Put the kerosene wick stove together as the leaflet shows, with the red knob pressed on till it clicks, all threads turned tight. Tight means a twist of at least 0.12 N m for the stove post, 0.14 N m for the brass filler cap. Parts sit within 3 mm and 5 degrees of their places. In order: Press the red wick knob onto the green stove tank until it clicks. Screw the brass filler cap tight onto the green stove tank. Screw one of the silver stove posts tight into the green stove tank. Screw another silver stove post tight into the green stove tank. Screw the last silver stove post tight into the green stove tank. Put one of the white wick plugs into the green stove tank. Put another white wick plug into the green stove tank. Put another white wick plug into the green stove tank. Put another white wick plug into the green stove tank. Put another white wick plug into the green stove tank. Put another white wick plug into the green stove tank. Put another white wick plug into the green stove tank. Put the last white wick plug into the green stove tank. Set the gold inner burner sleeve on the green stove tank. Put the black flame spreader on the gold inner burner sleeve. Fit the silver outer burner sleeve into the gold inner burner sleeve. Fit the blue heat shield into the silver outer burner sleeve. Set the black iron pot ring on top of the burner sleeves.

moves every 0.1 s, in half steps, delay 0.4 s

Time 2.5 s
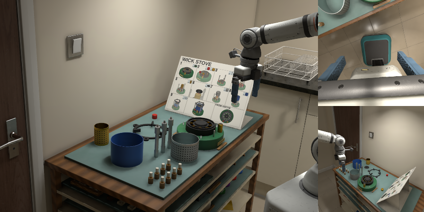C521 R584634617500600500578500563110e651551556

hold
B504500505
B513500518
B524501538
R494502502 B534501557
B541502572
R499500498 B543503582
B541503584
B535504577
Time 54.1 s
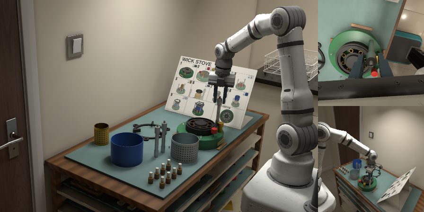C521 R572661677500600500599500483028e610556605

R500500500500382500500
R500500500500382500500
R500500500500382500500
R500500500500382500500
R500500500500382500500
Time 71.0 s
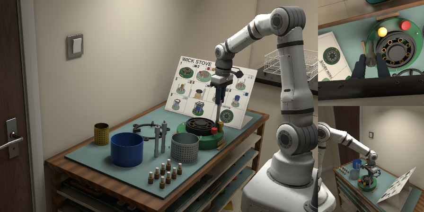C521 R572662677500600500430499428022e610556606

hold
hold
hold
R500500500500500500500
hold
hold
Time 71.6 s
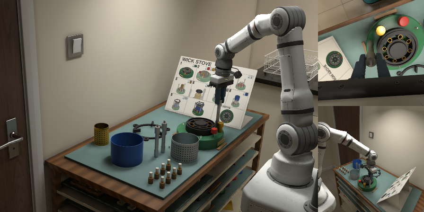C521 R572662677500600500426500433023e610556606

R500480500
R499462496500498500505
R491450486500486500500
R481450474500470500500
R464468450500446500500
R446490425500426500500
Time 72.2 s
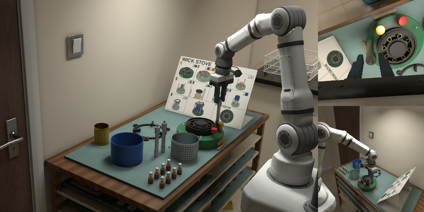C521 R572659677500600500426500433031e611556605

R441506419500412500500
R441514425500406500500
R440516433500404500500
R438516440498402501500
R434514448497402500500
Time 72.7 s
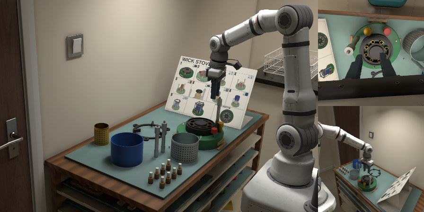C521 R563651664500600500465500407036e613554596

R431514453499404498500
R424516459500404500500
R421516464498404501500
R415516466498404501500
R409516468498406501500
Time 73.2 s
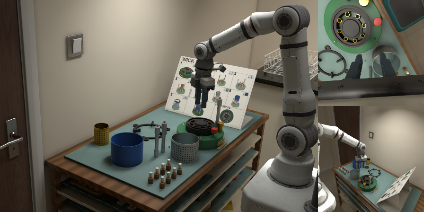C521 R546655647501600500553500415036e609553592

R408518470500416500500
R416522473500430500500
R441522481498452501500
R467518488498474501500
R488510495501490502500
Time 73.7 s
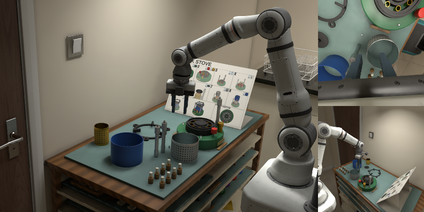C521 R523660637501600500599499489036e596557595

hold
hold
hold
hold
hold
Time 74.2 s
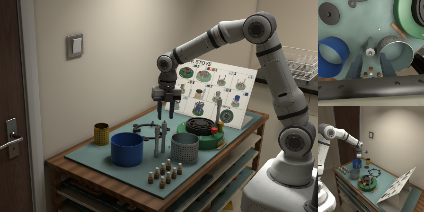C521 R511665633500600500598499520036e585562596

R500510503500498500500
R498522504
R497536503
R498542501
R500536500
R500522500500500500476
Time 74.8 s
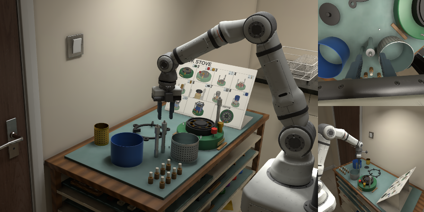C521 R511665633500600501598500521036e585562597

R500510500
R500502500500502500500
hold
R500498500500502500500
hold
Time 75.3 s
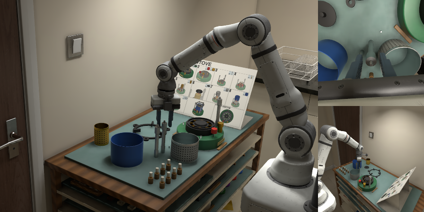C521 R511674634500600500598500521036e581564599

hold
hold
hold
hold
R501482502498494501500
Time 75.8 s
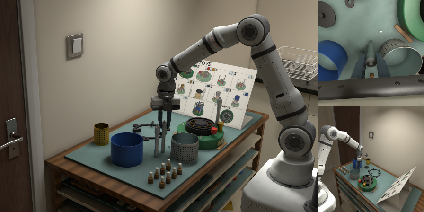C521 R511675634500600500598499519021e581564599

R503462503500484500500
R509444514500456500500
R513440525500426500500
R519450536500412500500
R523464543500408500500
R523474543500408500500
R523482543502408499500
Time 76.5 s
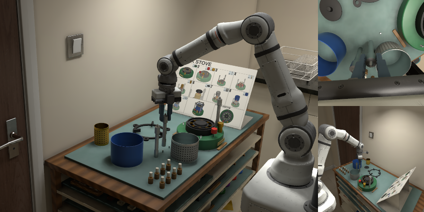C521 R512666636500600500590500543021e584562598

R523486543502406499500
R521490542500406500500
R521492542500408500500
R521494542502408499500
R521496542502406499500
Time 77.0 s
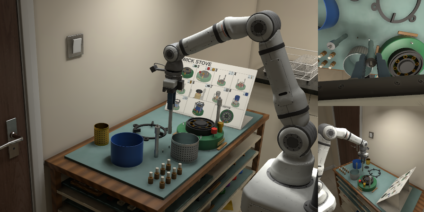C521 R518657649500600500517500599021e590561601

R521496542500406500500
R523496543500408500500
R522496546502408499500
R525498549502408499500
R526498551500408500500
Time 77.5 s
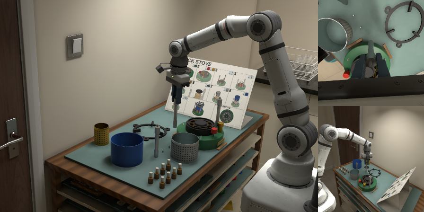C521 R523656659500600500442500581021e591561604

R528500552500412500500
R528502552500422500500
R521506542500444500500
R513510525500464500500
R505506512502482499500
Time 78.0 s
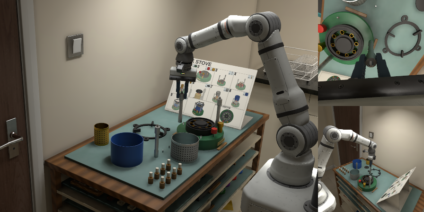C521 R530656673500600500400500508021e592563610

hold
hold
hold
R500502497
R501504494
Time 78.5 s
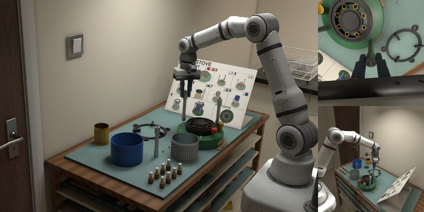C521 R534657681500600500405500470021e592565615

R502506493
R502506496
R502508499
R500508500
R500510500
R500512500
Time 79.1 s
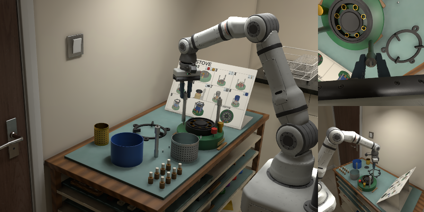C521 R534658680500600500404500470021e592565615

R500500500
hold
hold
hold
hold
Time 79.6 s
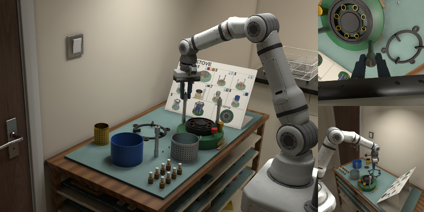C521 R534659680500600500404500470021e591565615

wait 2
R500498497
hold
R500502497
R499508498
R500510500
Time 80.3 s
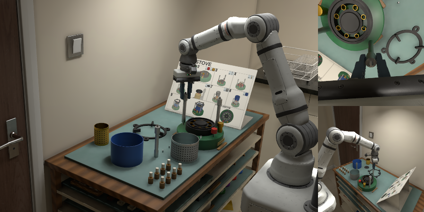C521 R534659680500600500404500471021e592565615

R500510500
R500508500
R502508499500500500500
hold
hold
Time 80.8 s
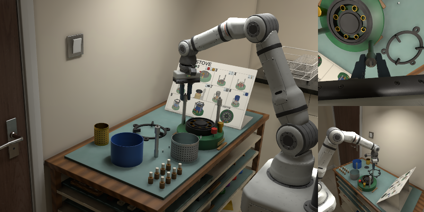C521 R534661679501600500404501470021e591565615

R500500500
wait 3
R502504499500548500504
R502508499500596500500
R502508499500614500500
R502508499500616500500
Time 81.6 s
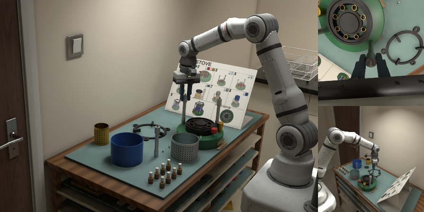C521 R534661680500600500404500470021e591565615

R502508499500616500500
R502508499500616500500
R502508499500616500500
R503508497500616500500
R503508497500616500500
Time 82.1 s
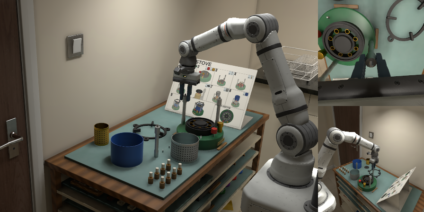C521 R534661680500600500417500556021e591565615

R503508497500616500500
R503508497500616500500
R503508497500616500500
R502508496500616500500
R502508496500616500500
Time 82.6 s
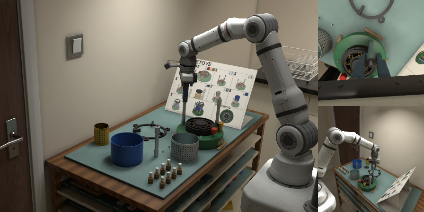C521 R534661680500600500510500599021e591565615

R502508496500614500500
R502508496500616500500
R502508496500616500500
R502508496500616500500
R502508496500616500500
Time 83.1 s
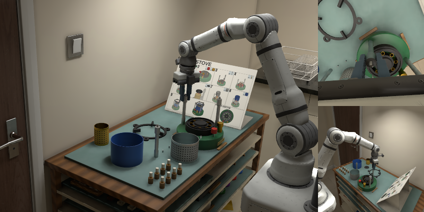C521 R534661680500600500593500537021e591565615

R502508496500616500500
R500508497500616500500
R500508497500616500500
R500508497500616500500
R500508497500616500500
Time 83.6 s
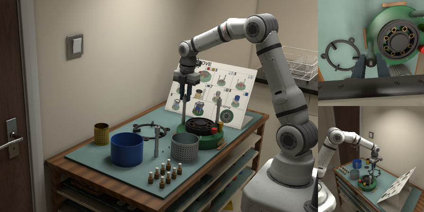C521 R534661680500600500577500436021e591565615

R500508497500616500500
R500508497500608500500
R500508497500568500500
hold
hold
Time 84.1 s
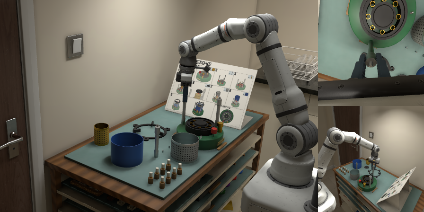C521 R534661680500600500479500402021e591565615

hold
R500500500
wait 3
R500504500500452500510
R500508497500402500507
R500508497500384500500
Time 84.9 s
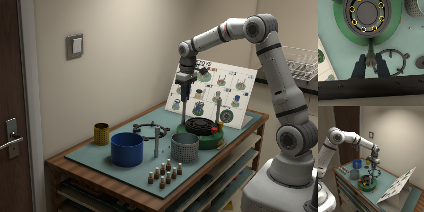C521 R534661680500600500442500418021e591566615

R500508500500382500500
R500500500500382500500
R502498499500382500500
R500498500500382500500
R500500500500382500500
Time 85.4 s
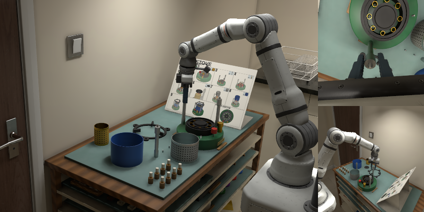C521 R534663679500600500507500400028e591566616

R500500500500382500500
R500500500500382500500
R500500500500382500500
R500500500499382498500
R500500500499382498500
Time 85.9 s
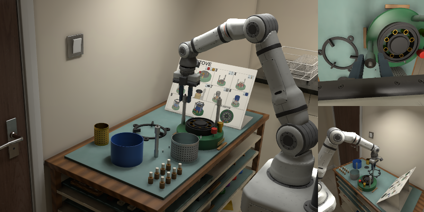C521 R534663679500600500593500463028e591565615

R500500500500382500500
R503500500500382500500
R502498499500382500500
R500500500500382500500
R500500500500382500500
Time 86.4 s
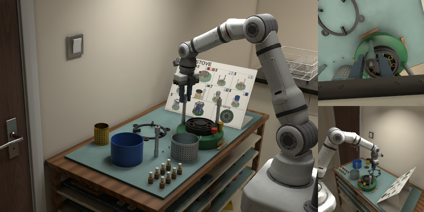C521 R534663679500600500574500567028e591566616

R500500500500382500500
R500500500500382500500
R500500500500382500500
R500500500500384500500
R500500500500384500500
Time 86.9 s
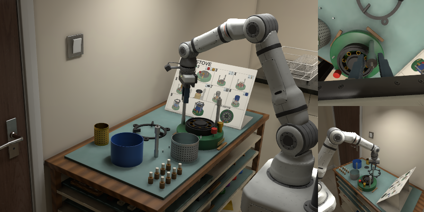C521 R534663679500600500473500596028e591565615

R500498500500398500488
R500498500500480500500
R500500500500570500500
R502500499500610500500
R503500500500618500500
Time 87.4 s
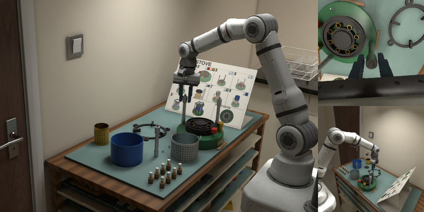C521 R534663679500600499402500520028e591566616

R503500500502618499494
R503500500502618499500
R504500499500618500500
R503500497500618500500
R503500497500618500500
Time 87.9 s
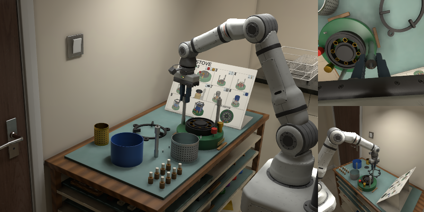C521 R534662679500600499438500579021e591566616

R503500497500620500500
R503500497500620500500
R505500496500618500500
R503500495500618500500
R502500496500618500500
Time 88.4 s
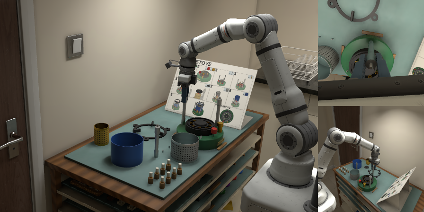C521 R533663680500600500543500590021e591566616

R502500496500618500500
R502500496500618500500
R502500496500618500500
R502500496500618500500
R501500494500618500500
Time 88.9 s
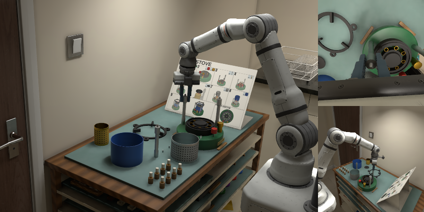C521 R534663680500600500600500500021e591566616

R499500496500618500500
R500500497500618500500
R500500497500618500500
R500500497500618500500
R499500498500610500500
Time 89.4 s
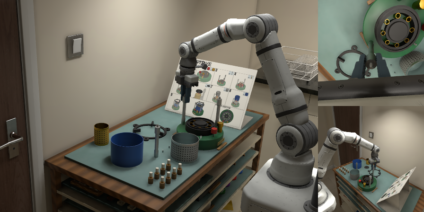C521 R534663680500600500545500410021e591566616

R499500498500568500500
R499500498500524500500
hold
hold
R500500500500450500510
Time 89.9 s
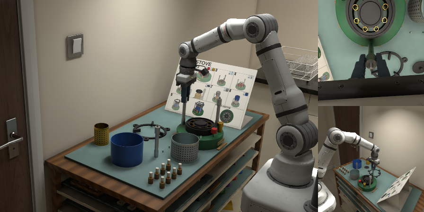C521 R534663679500600500445500416021e591566616

R500500500500400500507
R499500498500384500500
R499500498500382500500
R502500499500382500500
R503500500500382500500
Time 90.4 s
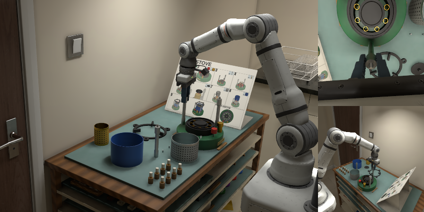C521 R534663680500600500464500407021e591566616

R501500502500382500500
R500500500500382500500
R500500500500382500500
R500500500500382500500
R500500500500382500500
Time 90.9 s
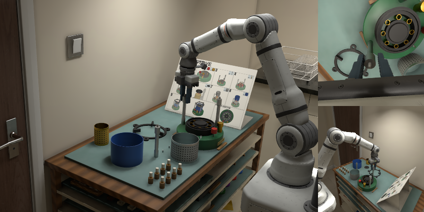C521 R534663679500600500567500426028e591565615

R500500500499382498500
R500500500499382498500
R500500500500382500500
R502500499500382500500
R502500499500382500500
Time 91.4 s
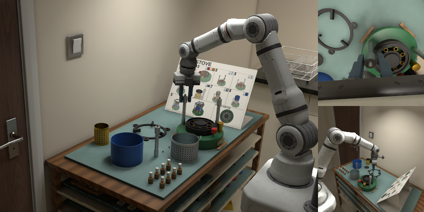C521 R534663679500600500596500528028e591565615

R500500500500382500500
R500500500500382500500
R500500500500382500500
R500500500500382500500
R500500500500382500500
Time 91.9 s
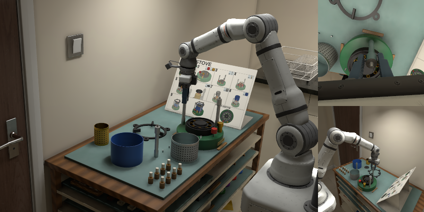C521 R534663679500600499517501599028e591566616

R500500500500382500500
R500500500500382500500
R500500500500398500488
R500500500500480500500
R502500499501570502500
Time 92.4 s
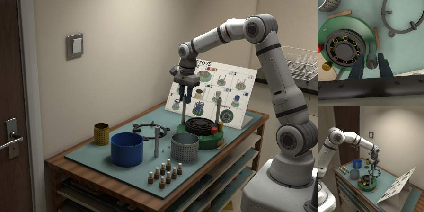C521 R534663679500600500419500559028e591566616

R500498500501610502500
R503498500500618500500
R504498499500620500500
R504498499500618500494
R504498499500618500500
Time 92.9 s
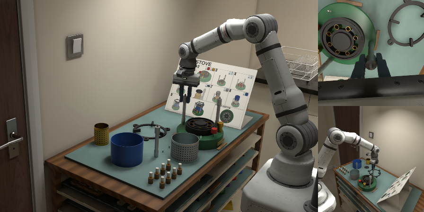C521 R534663679500600500410500544022e591566616

R503498497500618500500
R503498497500620500500
R505498496500620500500
R505498496500618500500
R505498496500618500500
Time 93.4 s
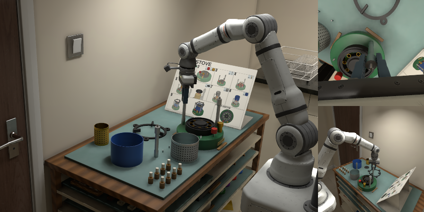C521 R534663680500600500500500600022e591566616

R505498496500618500500
R505498496500618500500
R502498496500618500500
R502498496500620500500
R502498496500620500500
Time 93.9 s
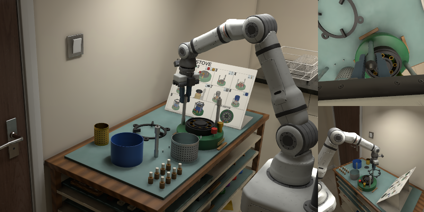C521 R534663680500600500590500544022e591566616

R502498496500618500500
R502498496500618500500
R502498496500618500500
R500498497500618500500
R500498497500618500500
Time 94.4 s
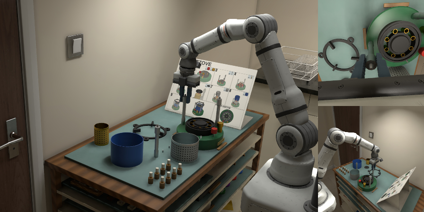C521 R534663680500600499572500430022e591566616

R500498497500618500500
R502498499500610500500
R502498499500570500500
hold
hold
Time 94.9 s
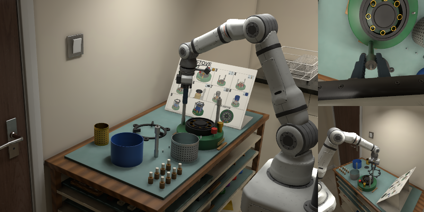C521 R534664680500600500480500402022e591566616

hold
R500498500502452499510
R500498500502402499507
R502500499500384500500
R502500499499382498500
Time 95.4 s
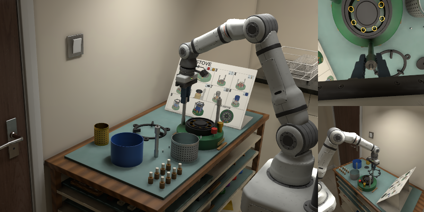C521 R534664679499600500442499419022e591566616

R500500500499382498500
R500500500500382500500
R500500500500382500500
R500500500500382500500
R500500500500382500500
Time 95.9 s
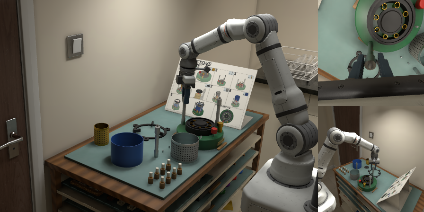C521 R534663679500600500529500404029e591566616

R500500500500382500500
R500500500500382500500
R500500500500382500500
R500500500499382498500
R502500499499382498500
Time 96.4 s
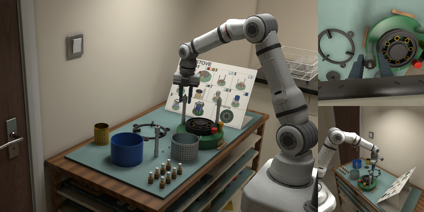C521 R534664679500600500599500484029e591566616

R500500500500382500500
R500500500501382502500
R500500500500384500500
R502500499502384499500
R500500500500382500500
